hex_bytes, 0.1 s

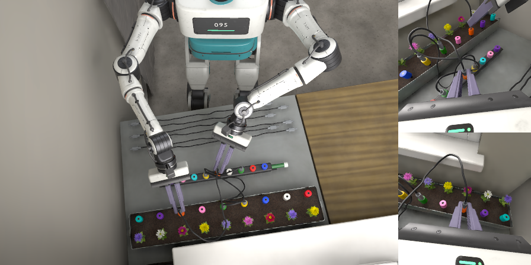R -144 1157 138, 16 71 -69, -97 0 -22, 14. L -3 1197 287, -32 71 -63, -89 0 46, 14. Base. Camera 2081, -6 94 34, 100 6 0

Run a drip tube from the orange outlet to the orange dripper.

800800800800800800FFC80A80C80B800800800FFB800800800
